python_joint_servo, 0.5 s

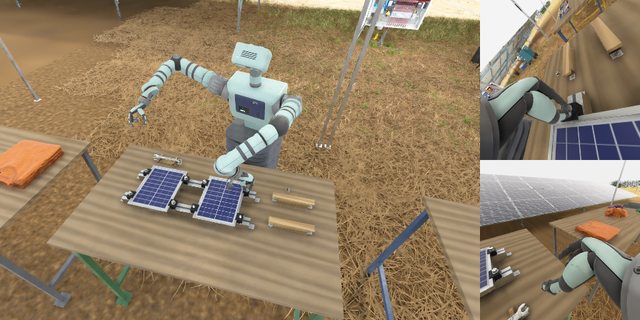R joints 121 119 -119 111 -112 32 -100, 517 -472 190, 49 50 -71, 71 -70 -1, 35, tips 13 7 105, 13 71 105, 5 36 62. L joints 113 33 -119 61 -107 131 -58, 546 203 77, -4 4 -100, 69 -73 -5, 2, tips 14 -29 105, 14 -49 106, 5 -37 53. Torso joints 206. Base. Camera 1214 485 966, -64 -31 -70, -46 89 3
right.servo_j([2.104, 2.072, -2.079, 1.944, -1.959, 0.557, -1.753])
right.gripper.move(0.035)
right.move_thumb(0.013, 0.007, 0.105)
right.move_index(0.013, 0.071, 0.105)
right.move_middle(0.005, 0.036, 0.062)
left.servo_j([1.965, 0.582, -2.068, 1.059, -1.864, 2.293, -1.004])
left.gripper.move(0.002)
left.move_thumb(0.014, -0.029, 0.105)
left.move_index(0.014, -0.049, 0.106)
left.move_middle(0.005, -0.037, 0.053)
torso.move(0.206)
base.move(0.000, 0.000, 0.000)

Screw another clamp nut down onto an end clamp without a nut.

right.servo_j([2.104, 2.070, -2.079, 1.943, -1.961, 0.558, -1.750])
right.move_index(0.013, 0.072, 0.105)
right.move_middle(0.005, 0.037, 0.062)
left.servo_j([2.094, 0.754, -2.086, 1.636, -2.137, 1.814, -1.197])
left.gripper.move(0.000)
left.move_thumb(0.015, -0.044, 0.099)
left.move_index(0.016, -0.034, 0.100)
left.move_middle(0.005, -0.038, 0.053)
